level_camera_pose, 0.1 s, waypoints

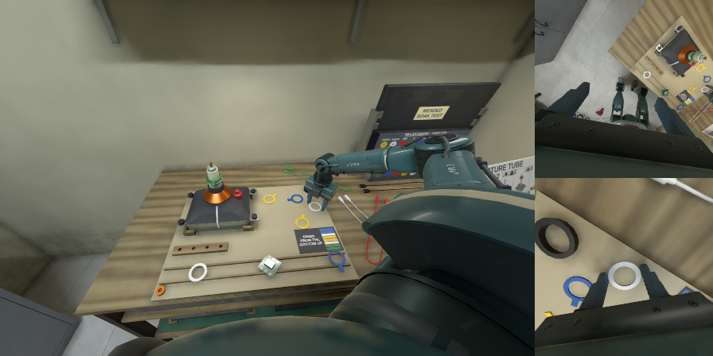R 207 558 520, 0 100 0, 76 0 -64, 55. L -416 18 199, 0 100 0, 82 0 57, 110. Base. Head -34 39. Camera 582, 0 62 78, 100 0 0
R552639380500600500576500436055 L396505300500600500582500557110 B500500500 E500500

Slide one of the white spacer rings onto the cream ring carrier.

R552639380500600501577500436062 E504500
